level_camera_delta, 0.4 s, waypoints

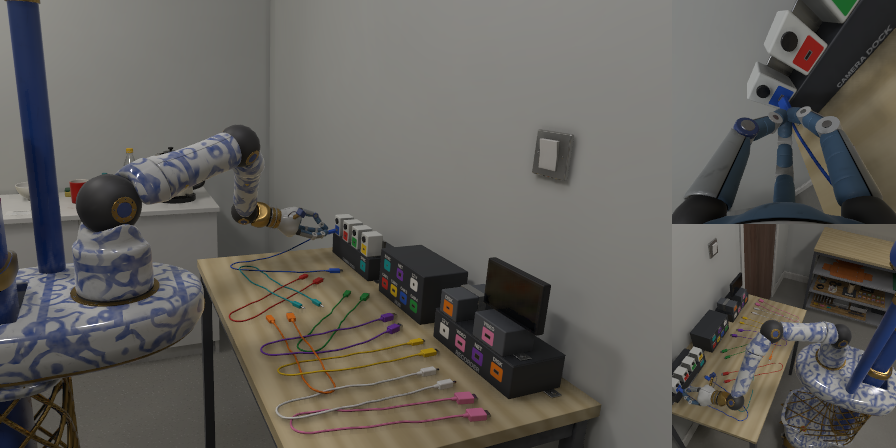R -21 459 1565, 89 28 37, -25 96 -11, 0, tips 0 -3 147, 7 7 148, -8 6 149. Base. Camera 547, 1 27 96, 100 -4 0

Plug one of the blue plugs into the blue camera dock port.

R512495498500501499500t500507496i490491494m513491493 B500500500
